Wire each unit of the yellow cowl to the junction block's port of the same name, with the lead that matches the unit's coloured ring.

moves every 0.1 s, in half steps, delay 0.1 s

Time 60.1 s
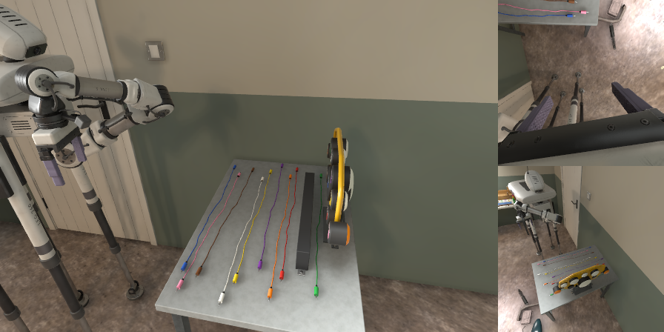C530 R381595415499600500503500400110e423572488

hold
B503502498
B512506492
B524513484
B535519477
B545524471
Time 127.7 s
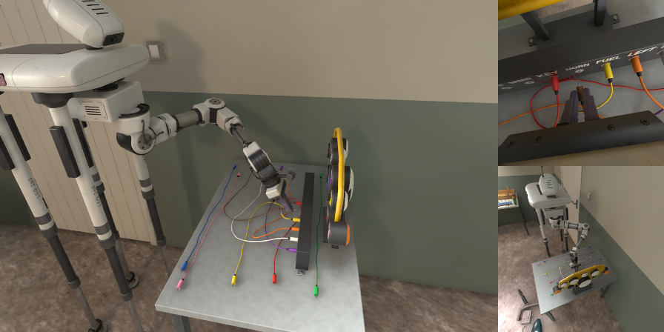C530 R533679475548587489477500403011e460606557

R515498486
R513500492
R514500495
R518500496
R521500495
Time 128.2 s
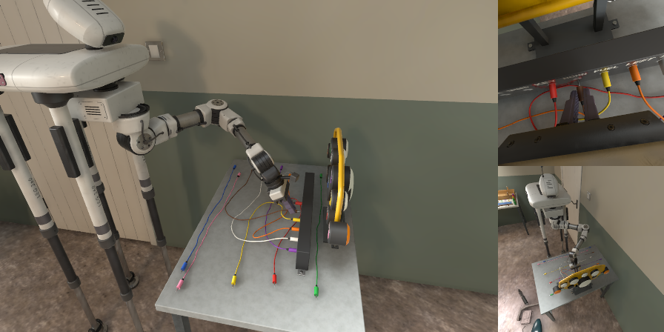C530 R536678472548587490478501402011e463607554

R523500492
R519500494
R519500494
R514500495
R514500495
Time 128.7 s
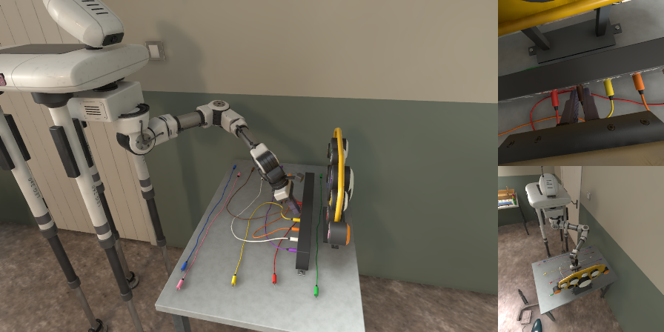C530 R540678472547588491479501402011e465607552

R514500495498502496500
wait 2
R507500498498500496510
R501500498498500496511e498496503
R500500497
R500500497500502497500
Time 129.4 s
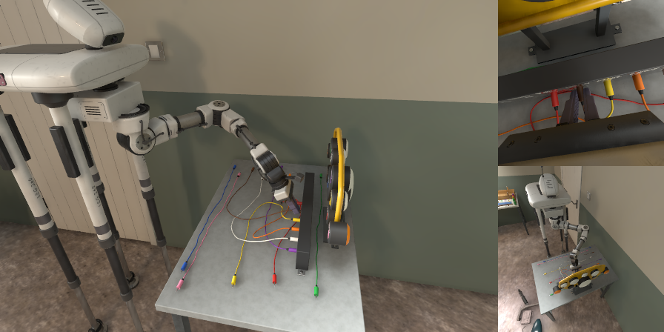C530 R540679472547588491479501402011e465606552

hold
hold
hold
R498496503
R487478508500498500500
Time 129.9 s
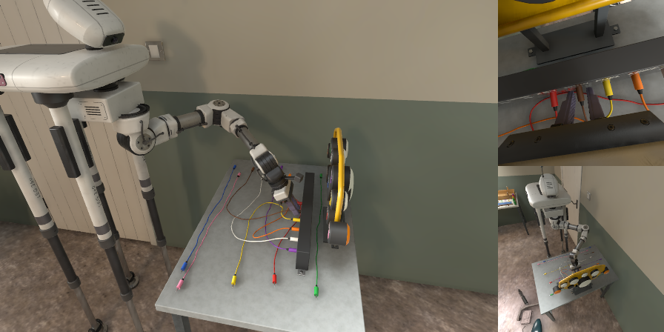C530 R540678471548587490478501403022e464606552

R473460517500494500500
R457462538500482500500
R450474560500470500500e461476536
R450488570500462500500e459480535
R452496572500462500500
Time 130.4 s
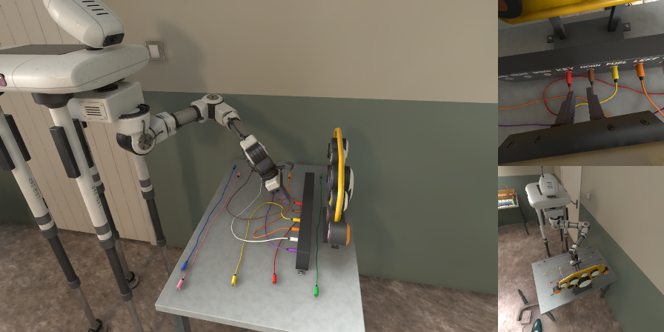C530 R530671481549587498493501400022e458602558

R455500571500462500500
R454500573500462500500
R452502572499462502500
R452502572500462500500e460494527
R452504572502460501500e462492524
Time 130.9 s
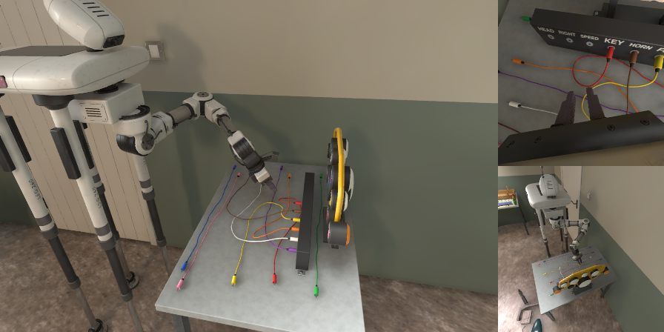C530 R517671502547587516531501405022e444601569

R452506572502460501500e461496523
R450510570499462502500e456502522
R452504572500462500500
R450506570500462500500
R450512570502462501500
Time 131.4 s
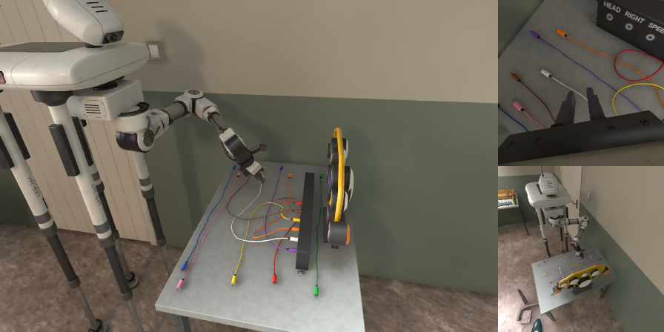C530 R506672519540587530560501420022e435600574

R450512570502462501500e451504519
R450512570500462500500e452504514
R450510570500462500500e449504515
R450510570499462502500e446502515
R449514569499462502500e450506510
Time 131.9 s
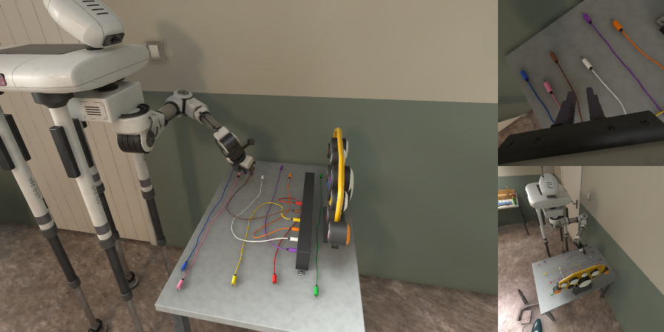C530 R493675537527587542583501445022e421602579

R450514568502462501500e453506510
R456512559502466501500
R465510547500472500500
R480506527500484500500
R492502511
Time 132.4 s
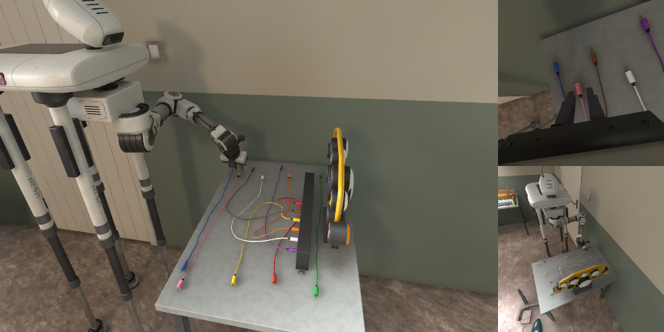C530 R481678553513587548596501472022e408604582

hold
R500500500500500500500
R500500500
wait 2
R501514506500498500500
R501530508500496500500
R501538508
